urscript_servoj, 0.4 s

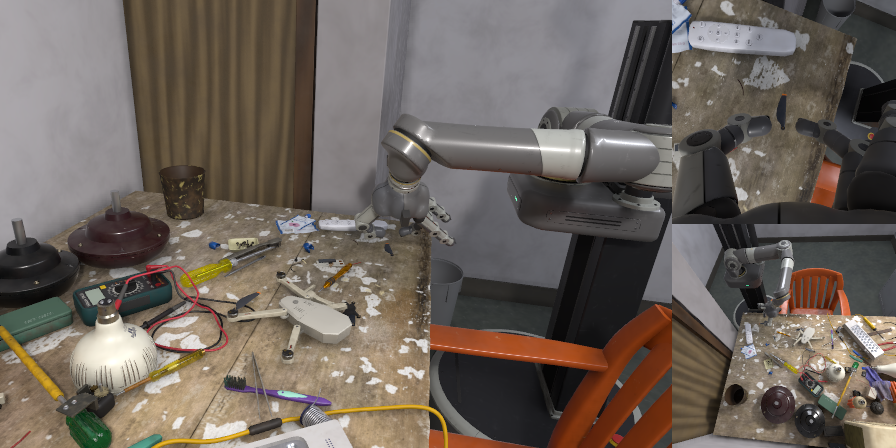R joints -101 83 -90 105 23 98 133, 442 255 46, 8 -52 -85, -96 -27 7, 29, tips 0 -28 158, 30 124 158, 0 25 160, -30 121 160. Torso joints 622. Camera 405 1232 473, 15 -91 -39, -98 -18 5
servoj([-1.7687, 1.4559, -1.5641, 1.8368, 0.3999, 1.7049, 2.3207])
rq_move(207)
set_thumb([0.000, -0.028, 0.158])
set_index([0.030, 0.124, 0.158])
set_middle([0.000, 0.025, 0.160])
set_ring([-0.030, 0.121, 0.160])
set_torso([0.622])

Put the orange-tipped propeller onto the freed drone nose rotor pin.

servoj([-1.7568, 1.4899, -1.5318, 1.9030, 0.5296, 1.6247, 2.3009])
rq_move(214)
set_thumb([0.000, -0.027, 0.157])
set_index([0.030, 0.124, 0.157])
set_middle([0.000, 0.022, 0.159])
set_ring([-0.030, 0.124, 0.157])
